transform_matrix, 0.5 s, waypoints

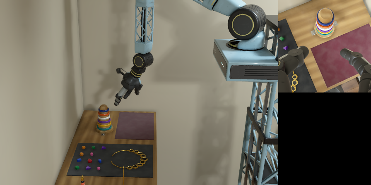R 623 -276 219, 42 -21 -88, -44 -90 0, 68, tips 0 -47 176, 30 122 159, 0 45 178, -30 122 160. Camera 472 1618 1059, 3 -92 -39, -100 -3 0
matrix: 0.793 -0.443 0.419 0.623 -0.389 -0.897 -0.211 -0.276 0.469 0.005 -0.883 0.219; gripper: 0.068; thumb: 0.000 -0.047 0.176; index: 0.030 0.122 0.159; middle: 0.000 0.045 0.178; ring: -0.030 0.122 0.160

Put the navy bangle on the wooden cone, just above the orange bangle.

matrix: 0.784 -0.442 0.435 0.619 -0.387 -0.897 -0.215 -0.274 0.485 0.000 -0.875 0.220; index: 0.030 0.125 0.156; ring: -0.030 0.126 0.156
